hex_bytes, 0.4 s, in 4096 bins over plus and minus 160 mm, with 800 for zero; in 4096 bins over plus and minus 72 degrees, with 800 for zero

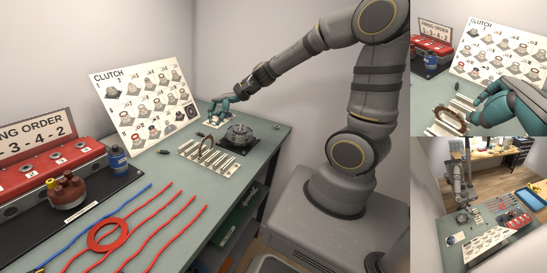R 43 320 643, -29 86 -41, -81 0 58, 6, tips 12 26 105, 13 53 105, 5 37 62. Base. Camera 452, 2 51 86, 100 -3 0

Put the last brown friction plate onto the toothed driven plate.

7F87EE97E8027EB801EBF800800800800800800800800800800800800
